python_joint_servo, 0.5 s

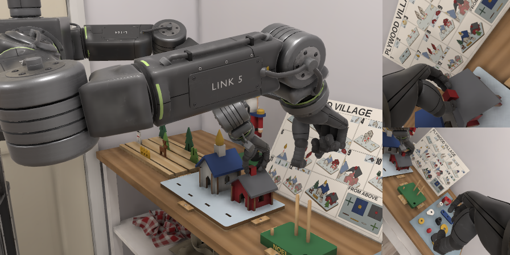R joints 66 82 -59 98 100 -63 -21, 500 -401 1047, 0 0 -100, 83 56 0, 24, tips 13 14 91, 14 65 91, 5 36 62, -9 34 55, -18 33 50. L joints 93 0 -126 76 64 -76 101, 564 29 871, -9 27 -96, -95 -32 -1, 26, tips 12 -21 103, 20 -59 105, 6 -60 106, -8 -35 50, -18 -34 43. Torso joints 743. Base. Camera 203 -954 1280, 19 94 -27, 98 -21 -4
right.servo_j([1.146, 1.425, -1.025, 1.709, 1.747, -1.096, -0.372])
right.gripper.move(0.024)
right.move_thumb(0.013, 0.014, 0.091)
right.move_index(0.014, 0.065, 0.091)
right.move_middle(0.005, 0.036, 0.062)
right.move_ring(-0.009, 0.034, 0.055)
right.move_little(-0.018, 0.033, 0.050)
left.servo_j([1.623, -0.001, -2.202, 1.335, 1.126, -1.331, 1.765])
left.gripper.move(0.026)
left.move_thumb(0.012, -0.021, 0.103)
left.move_index(0.020, -0.059, 0.105)
left.move_middle(0.006, -0.060, 0.106)
left.move_ring(-0.008, -0.035, 0.050)
left.move_little(-0.018, -0.034, 0.043)
torso.move(0.743)
base.move(0.000, 0.000, 0.000)

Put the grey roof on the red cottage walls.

right.servo_j([1.146, 1.429, -1.024, 1.712, 1.749, -1.096, -0.372])
right.gripper.move(0.025)
right.move_thumb(0.013, 0.013, 0.091)
right.move_middle(0.005, 0.037, 0.062)
right.move_little(-0.018, 0.033, 0.049)
left.servo_j([1.657, 0.012, -2.184, 1.371, 1.139, -1.357, 1.759])
left.gripper.move(0.040)
left.move_thumb(0.013, -0.009, 0.105)
left.move_index(0.020, -0.061, 0.105)
left.move_middle(0.006, -0.063, 0.105)
left.move_ring(-0.008, -0.034, 0.055)
left.move_little(-0.017, -0.033, 0.049)
